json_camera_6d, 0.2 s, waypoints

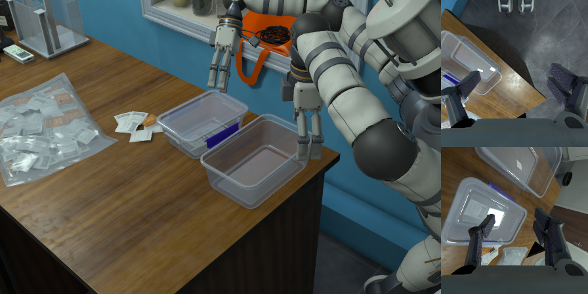R 0 -164 1438, -17 99 1, -21 -2 -98, 75. L 166 -17 1088, 4 79 61, 3 61 -79, 120. Camera 1671, -4 -79 -61
{"right": {"position": [0.000, -0.164, 1.438], "rotation": [0.964, 0.168, -0.206, -0.205, -0.024, -0.978], "gripper": 0.075}, "left": {"position": [0.166, -0.017, 1.088], "rotation": [0.999, -0.051, 0.002, 0.033, 0.607, -0.794], "gripper": 0.120}}

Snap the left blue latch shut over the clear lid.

{"right": {"position": [-0.015, -0.180, 1.444], "rotation": [0.868, 0.207, -0.451, -0.409, -0.217, -0.886], "gripper": 0.079}, "left": {"position": [0.166, -0.017, 1.088], "rotation": [0.999, -0.051, 0.002, 0.033, 0.607, -0.794], "gripper": 0.120}}
